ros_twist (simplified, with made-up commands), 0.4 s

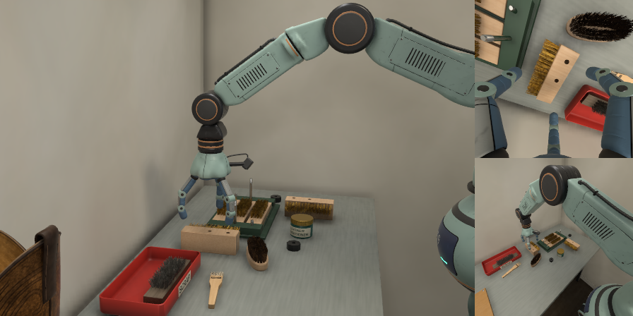R 631 -9 97, 0 0 -100, 13 99 0, 112, tips 0 -64 146, 55 32 146, -55 32 147. Base. Camera 357 1185 529, 17 -96 -24, -98 -18 1

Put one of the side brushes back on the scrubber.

twist: {linear: {x: 0.003, y: 0.007, z: -0.039}, angular: {x: 0.01, y: 0.01, z: 0.19}}
gripper: {position: 0.112}
thumb: {thumb_x: 0.000, thumb_y: 0.000, thumb_z: 0.000}
index: {index_x: 0.000, index_y: 0.000, index_z: 0.000}
middle: {middle_x: 0.000, middle_y: 0.000, middle_z: 0.000}
cmd_vel: {linear: {x: 0.000, y: 0.000}, angular: {z: 0.000}}
